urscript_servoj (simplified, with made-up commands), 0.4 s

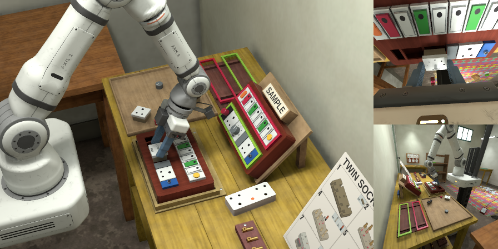R joints -9 36 122 5 52 4, 387 64 86, -49 -1 -87, 1 -100 0, 45. Torso joints 537. Base. Camera 177 -1162 1225, 18 74 -65, 96 -28 -6
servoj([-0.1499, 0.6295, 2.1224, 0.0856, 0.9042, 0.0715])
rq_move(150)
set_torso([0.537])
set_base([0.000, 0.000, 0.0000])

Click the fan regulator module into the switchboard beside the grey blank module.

servoj([-0.1500, 0.6582, 2.1172, 0.0871, 0.8798, 0.0689])
rq_move(164)
set_base([0.000, 0.000, -0.0003])
